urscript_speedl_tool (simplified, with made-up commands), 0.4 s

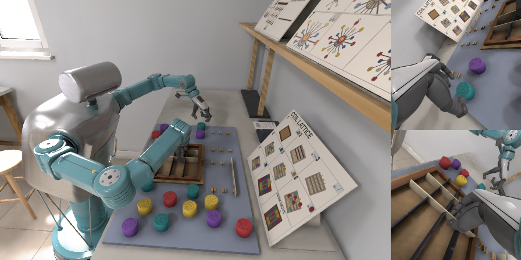R -62 578 743, -1 100 -4, 4 4 100, 10, tips 15 33 124, 22 58 125, 5 58 124. L 39 547 1036, 0 100 0, -83 0 55, 34, tips 15 -13 112, 15 -80 111, 6 -43 74. Base. Camera 616, 1 51 86, 100 -1 0

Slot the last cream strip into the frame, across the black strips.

right: speedl(in_tool([-0.019, -0.015, -0.079, -0.01, 0.01, 0.19]), a=5)
right: rq_move(215)
right: set_thumb([0.000, 0.002, 0.002])
right: set_index([0.000, 0.004, 0.002])
right: set_middle([0.000, 0.003, 0.001])
left: speedl(in_tool([0.000, -0.001, 0.013, 0.00, 0.00, 0.00]), a=5)
left: rq_move(168)
left: set_thumb([0.001, -0.003, -0.006])
left: set_index([0.000, 0.003, -0.002])
left: set_middle([0.000, 0.000, 0.000])
set_base([0.000, 0.000, 0.000])
